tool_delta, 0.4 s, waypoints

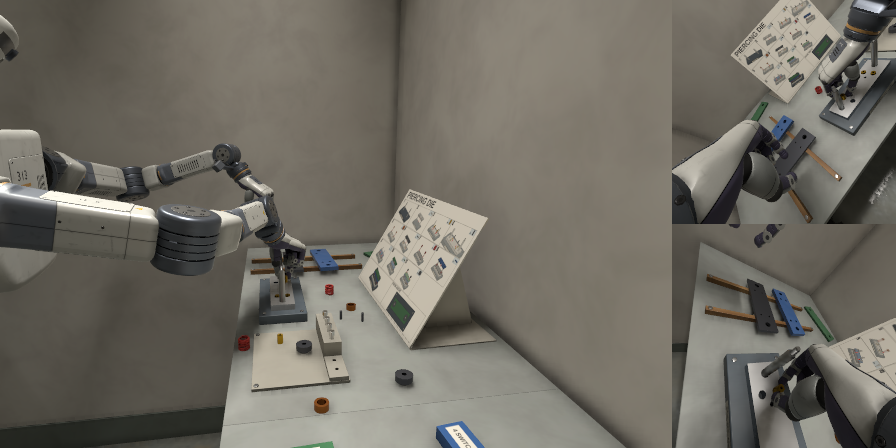R -134 376 1052, 2 100 4, 51 -5 86, 4, tips 17 34 124, 16 60 125, 7 45 63, -10 43 55, -22 42 51. L -232 266 1251, 0 100 0, -98 0 18, 11, tips 15 -28 124, 15 -66 125, 6 -43 74, -10 -40 66, -21 -39 59. Base. Camera 1209, 0 22 98, 100 0 0

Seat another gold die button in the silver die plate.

R500501483500500500503t499497500i499501500m500499507r500498506l501498505 L500500500500500500499t500500500i500501500m500500500r500500500l500500499 B500500500
